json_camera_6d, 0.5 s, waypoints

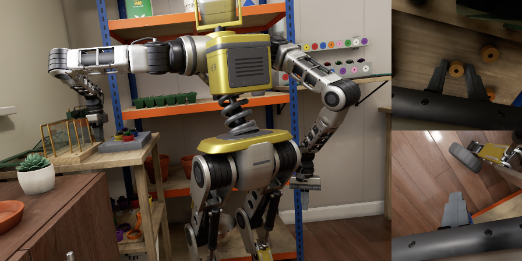R 425 297 1027, 3 100 5, -95 1 33, 0. L -418 44 1156, 10 98 17, -2 -16 99, 31. Base. Camera 1033, -10 -98 -17
{"right": {"position": [0.425, 0.297, 1.027], "rotation": [-0.324, 0.053, -0.944, -0.946, 0.011, 0.325], "gripper": 0.000}, "left": {"position": [-0.418, 0.044, 1.156], "rotation": [-0.994, 0.106, -0.007, -0.024, -0.165, 0.986], "gripper": 0.031}, "base": [0.000, 0.000, 0.000]}

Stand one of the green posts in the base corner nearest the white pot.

{"right": {"position": [0.425, 0.297, 1.027], "rotation": [-0.324, 0.053, -0.944, -0.946, 0.011, 0.325], "gripper": 0.000}, "left": {"position": [-0.429, -0.024, 1.146], "rotation": [-0.994, 0.107, 0.000, -0.018, -0.169, 0.986], "gripper": 0.032}, "base": [0.000, 0.000, 0.000]}
